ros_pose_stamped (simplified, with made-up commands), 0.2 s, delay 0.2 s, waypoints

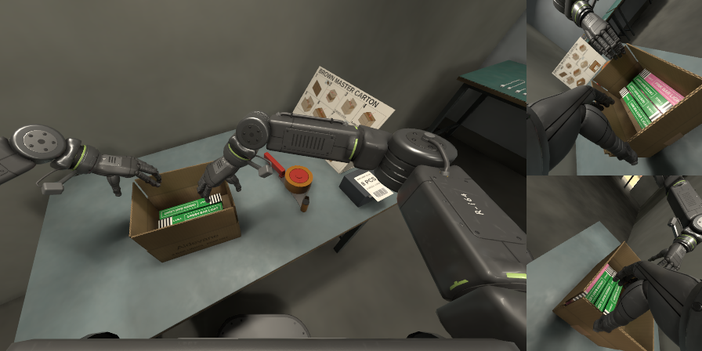R 424 107 212, 6 3 -100, -38 93 0, 70, tips 13 -2 105, 18 80 105, 3 81 105, -10 81 102, -23 81 89. L 441 335 213, 3 1 -100, -36 93 0, 81, tips 12 10 103, 17 -86 105, 4 -90 105, -11 -90 102, -24 -88 86. Base. Head 0 50. Camera 131 2 635, 64 0 -77, 0 -100 0
right_pose: {position: {x: 0.4237, y: 0.1070, z: 0.2120}, orientation: {x: -0.192, y: 0.981, z: 0.008, w: 0.033}}
right_gripper: {position: 0.0704}
right_thumb: {thumb_x: 0.0129, thumb_y: -0.0024, thumb_z: 0.1047}
right_index: {index_x: 0.0177, index_y: 0.0805, index_z: 0.1053}
right_middle: {middle_x: 0.0032, middle_y: 0.0806, middle_z: 0.1052}
right_ring: {ring_x: -0.0105, ring_y: 0.0809, ring_z: 0.1020}
right_little: {little_x: -0.0232, little_y: 0.0812, little_z: 0.0893}
left_pose: {position: {x: 0.4406, y: 0.3351, z: 0.2128}, orientation: {x: -0.184, y: 0.983, z: 0.003, w: 0.016}}
left_gripper: {position: 0.0806}
left_thumb: {thumb_x: 0.0124, thumb_y: 0.0105, thumb_z: 0.1032}
left_index: {index_x: 0.0171, index_y: -0.0861, index_z: 0.1052}
left_middle: {middle_x: 0.0035, middle_y: -0.0897, middle_z: 0.1055}
left_ring: {ring_x: -0.0107, ring_y: -0.0899, ring_z: 0.1024}
left_little: {little_x: -0.0239, little_y: -0.0882, little_z: 0.0856}
base: {forward: 0.0000, left: 0.0000, turn_left: 0.000}
head: {pan: -0.001, tilt: 0.871}

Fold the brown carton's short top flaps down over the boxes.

right_pose: {position: {x: 0.4185, y: 0.1078, z: 0.1704}, orientation: {x: -0.244, y: 0.969, z: 0.007, w: 0.033}}
right_gripper: {position: 0.0700}
right_thumb: {thumb_x: 0.0129, thumb_y: -0.0023, thumb_z: 0.1047}
right_index: {index_x: 0.0177, index_y: 0.0807, index_z: 0.1053}
right_middle: {middle_x: 0.0033, middle_y: 0.0808, middle_z: 0.1052}
right_ring: {ring_x: -0.0104, ring_y: 0.0811, ring_z: 0.1020}
right_little: {little_x: -0.0231, little_y: 0.0815, little_z: 0.0894}
left_pose: {position: {x: 0.4447, y: 0.3340, z: 0.1702}, orientation: {x: -0.219, y: 0.975, z: 0.002, w: 0.016}}
left_thumb: {thumb_x: 0.0125, thumb_y: 0.0102, thumb_z: 0.1029}
left_index: {index_x: 0.0172, index_y: -0.0891, index_z: 0.1040}
left_middle: {middle_x: 0.0036, middle_y: -0.0899, middle_z: 0.1054}
left_ring: {ring_x: -0.0107, ring_y: -0.0898, ring_z: 0.1024}
left_little: {little_x: -0.0239, little_y: -0.0883, little_z: 0.0857}
base: {forward: 0.0002, left: -0.0004, turn_left: 0.000}
head: {pan: -0.008, tilt: 0.871}
